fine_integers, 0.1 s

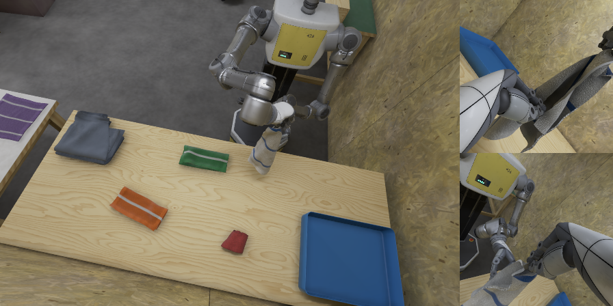R 659 -81 473, -6 25 -97, -66 72 23, 0, tips 17 44 135, 26 55 136, 6 56 135, -11 51 131. L 631 -75 289, 70 -70 -14, -71 -70 0, 0, tips 18 -49 134, 26 -54 136, 7 -47 134, -11 -51 131. Base. Camera 1136 -251 1150, -43 0 -90, -15 99 8
65903,-8121,47267,-11004,28811,4018,0,1743,4408,13458,2645,5517,13607,596,5594,13479,-1145,5132,13110,63132,-7549,28889,18918,-7834,16477,0,1838,-4937,13367,2623,-5413,13574,652,-4727,13374,-1135,-5109,13122,0,0,0

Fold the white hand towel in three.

65839,-8147,47227,-10752,28950,4119,0,2377,8842,10732,1738,2711,12070,514,4329,12784,-1141,5160,13171,63056,-6932,28854,18883,-8218,16163,0,2428,-9079,10722,1748,-2672,12129,475,-3846,12802,-1136,-5175,13121,-13,1,-4
